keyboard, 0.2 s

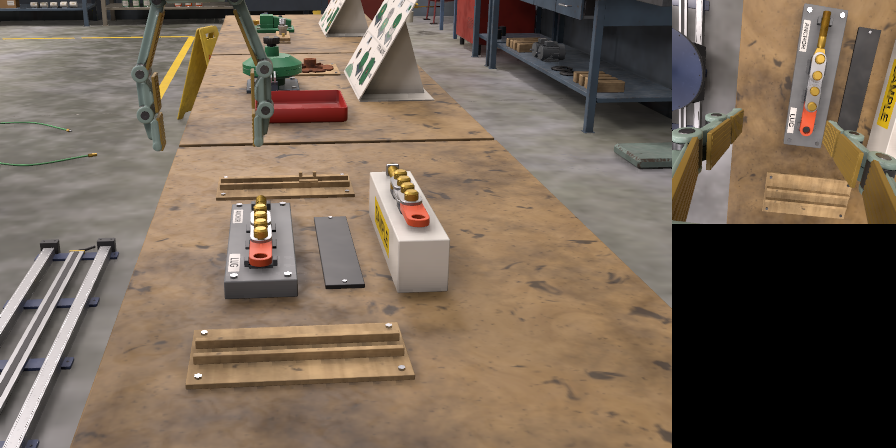R -160 252 1046, 2 100 1, 100 -2 8, 109. Camera 1303, 0 34 94, 100 0 0

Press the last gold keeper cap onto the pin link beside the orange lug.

> a6 r5 s1
